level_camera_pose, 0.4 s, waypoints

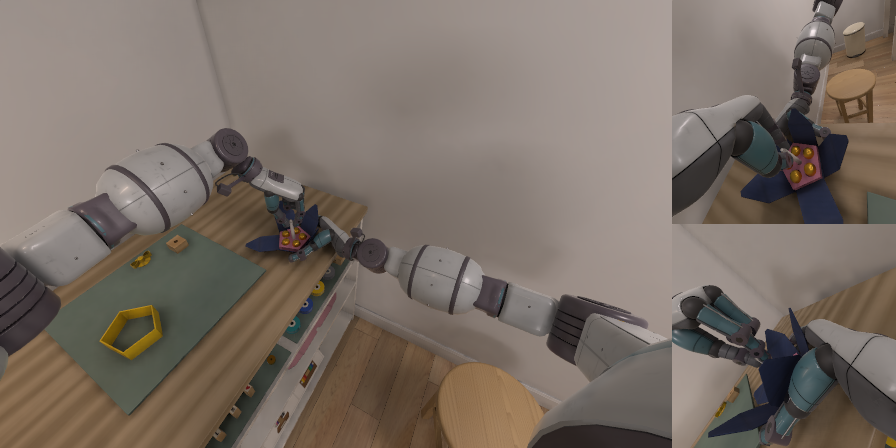R -126 605 570, -98 18 -10, -9 6 99, 119, tips 22 -24 146, 31 139 147, 6 140 148. L -126 541 572, 5 100 0, -99 5 -14, 0, tips 22 -45 153, 25 -70 154, 9 -56 79. Base. Head -24 44. Camera 1464, 0 70 72, 100 0 0
R468651392402518490491506599119t500500500i500500500m500500500 L469635393505600500401505486000t500500500i500500500m500500500 B500500500 E500500

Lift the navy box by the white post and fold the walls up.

Rt499506502i499499500m500499500 L469623393504600501410504457000t502488497i501510497
